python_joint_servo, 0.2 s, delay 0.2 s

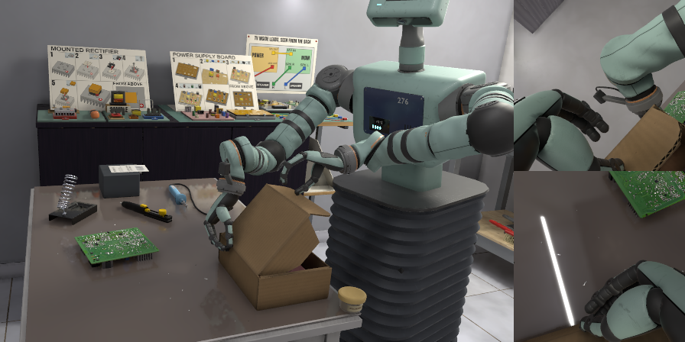R joints 56 13 -25 74 61 -102 143, 619 -17 73, 9 74 -67, 43 -63 -65, 3, tips 14 31 105, 18 47 105, 3 47 105. L joints 91 53 -97 135 20 -91 134, 487 31 204, 57 -24 -79, -72 31 -62, 31, tips 12 -18 104, 18 -61 105, 3 -61 105. Torso joints 189. Base. Camera 1190 763 513, -61 -74 -27, -78 62 7
right.servo_j([0.985, 0.220, -0.430, 1.292, 1.067, -1.786, 2.503])
right.gripper.move(0.003)
right.move_thumb(0.014, 0.031, 0.105)
right.move_index(0.018, 0.047, 0.105)
right.move_middle(0.003, 0.047, 0.105)
left.servo_j([1.594, 0.928, -1.693, 2.353, 0.348, -1.592, 2.342])
left.gripper.move(0.031)
left.move_thumb(0.012, -0.018, 0.104)
left.move_index(0.018, -0.061, 0.105)
left.move_middle(0.003, -0.061, 0.105)
torso.move(0.189)
base.move(0.000, 0.000, 0.000)

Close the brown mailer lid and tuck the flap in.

right.servo_j([0.982, 0.218, -0.432, 1.293, 1.066, -1.784, 2.503])
right.gripper.move(0.004)
right.move_thumb(0.012, 0.031, 0.104)
left.servo_j([1.466, 0.852, -1.773, 2.260, 0.161, -1.618, 2.405])
left.gripper.move(0.032)
left.move_thumb(0.013, -0.016, 0.105)
left.move_index(0.018, -0.061, 0.106)
